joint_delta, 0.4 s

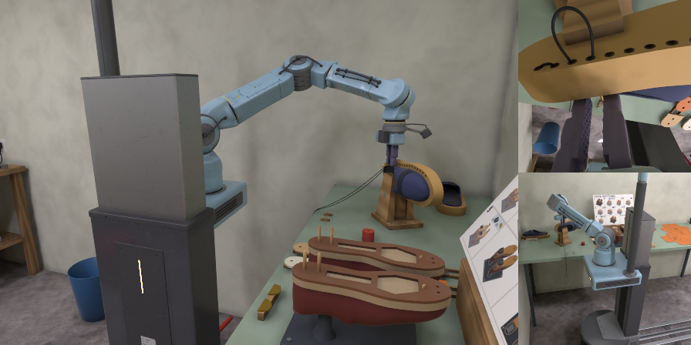R joints 34 63 -67 84 32 85 109, 271 -549 995, -5 -1 -100, -87 -50 5, 12. Torso joints 582. Base. Camera -826 -557 1222, 90 36 -24, 37 -93 -2

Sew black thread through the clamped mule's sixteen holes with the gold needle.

R500500500500500500500488 B500500500
